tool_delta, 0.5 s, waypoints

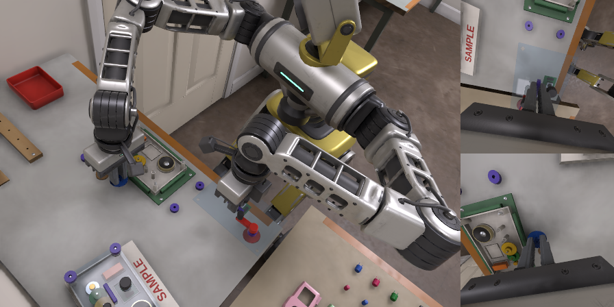R -120 689 435, 0 100 0, -64 0 -77, 12. L 127 623 355, 0 100 0, 64 0 77, 6. Base. Camera 737, 15 78 60, 98 -18 0

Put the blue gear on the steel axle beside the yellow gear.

R493433484500500500488 L500500500501500500494 B500500500
